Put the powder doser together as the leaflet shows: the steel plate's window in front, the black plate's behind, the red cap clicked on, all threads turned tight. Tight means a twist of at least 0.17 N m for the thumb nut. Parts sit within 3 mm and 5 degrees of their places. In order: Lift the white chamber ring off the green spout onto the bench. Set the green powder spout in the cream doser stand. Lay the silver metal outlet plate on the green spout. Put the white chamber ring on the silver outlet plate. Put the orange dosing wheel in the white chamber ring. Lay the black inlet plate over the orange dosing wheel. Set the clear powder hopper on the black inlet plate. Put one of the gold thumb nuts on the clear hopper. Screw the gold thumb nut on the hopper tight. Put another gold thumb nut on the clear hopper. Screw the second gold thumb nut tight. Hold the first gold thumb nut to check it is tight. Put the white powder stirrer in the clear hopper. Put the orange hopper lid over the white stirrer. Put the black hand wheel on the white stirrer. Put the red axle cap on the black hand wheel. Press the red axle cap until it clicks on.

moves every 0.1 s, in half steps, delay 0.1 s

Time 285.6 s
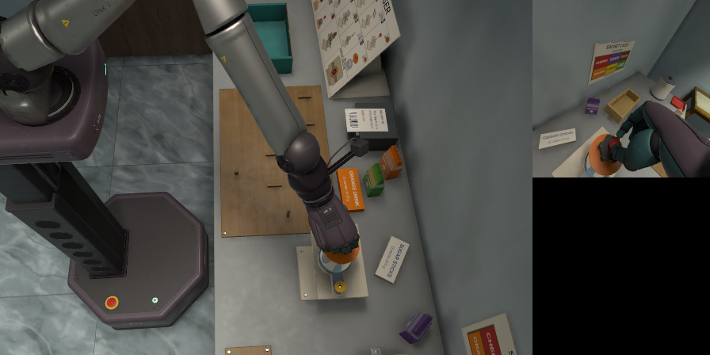C565 R547718318525597509540498408003t515534624i516560625m506544574r490540566l479539560e476608383

Rt500501500i500499500
Rt501508498i501492498m500500499r500500498l500500498
Rt500503499i500497499m499500500r500500499l500500499
Rt501510496i502490496m500500498r500501498l501500498
Rt499500500i500501500m500500501r500500501l501500501
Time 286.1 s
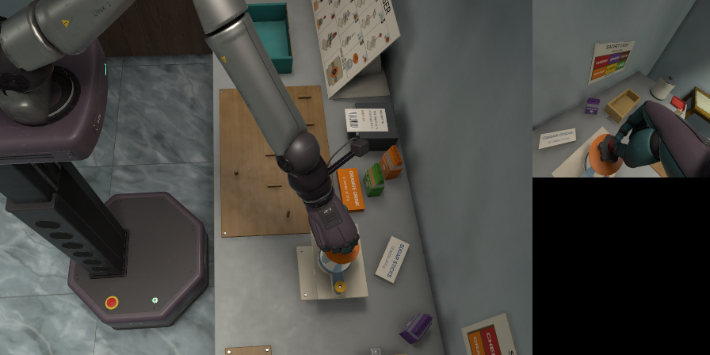C565 R547718318525597509540498408000t516541623i517553624m506544573r490540565l479539558e476608383

Rt500507498i501493498m500500498r500500499l501500499
Rt499499501i499501501m500500497r500500497l500500497
Rt500503499i500497499r500500497l500500497
R499500498t499496501i499504501m500500502r500500502l500500502
R499506498t500502500i500498500m500500503r500500503l500500503
R497512499t500501500i500499500m500500501r500501500l500500501
R498516501t501507498i501493498m500500497l500500498
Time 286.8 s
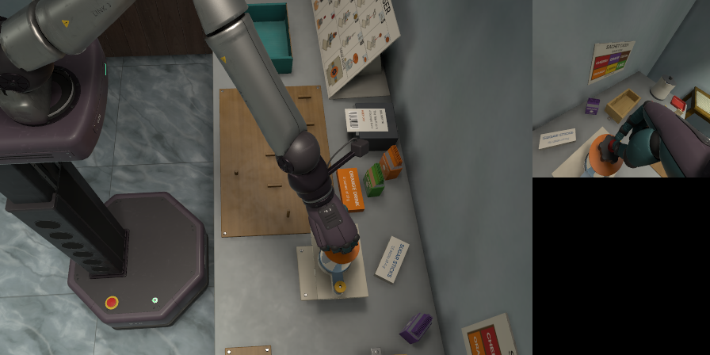C565 R547718318525597509540498408000t515539623i516555625m506544573r490540565l479539559e476608383

R498518501t500497501i500502501m500500501r500500501l500500501
R497518499
R497524499t500496501m500500502l500500502
Rt500496501m500500501
R500524500i499502500
